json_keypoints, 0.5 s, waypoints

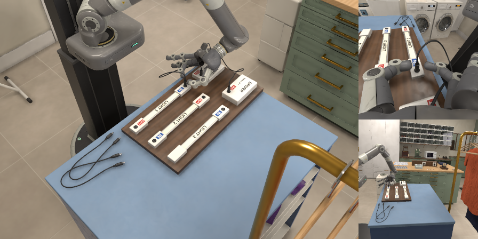R 413 139 930, -21 -90 -37, -97 23 -2, 27, tips 0 -26 158, 30 125 157, 0 24 160, -30 124 157. Base. Camera 1172 -621 1988, -46 43 -77, 72 70 -3
{"arm": {"points": [438.2, 247.0, 974.6, 435.8, 133.2, 929.9, 390.3, 144.1, 929.2], "thumb": [0.0, -26.2, 157.8], "index": [30.3, 124.5, 157.2], "middle": [0.0, 23.9, 159.9], "ring": [-30.3, 124.3, 156.9]}, "base": [0.0, 0.0, 0.000]}

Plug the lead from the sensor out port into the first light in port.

{"arm": {"points": [437.7, 238.8, 974.6, 435.0, 125.0, 929.9, 390.0, 135.8, 929.2], "thumb": [0.0, -26.1, 158.0], "index": [30.3, 125.0, 157.0], "middle": [0.0, 23.9, 159.8], "ring": [-30.3, 124.7, 156.5]}, "base": [0.1, 0.0, 0.000]}
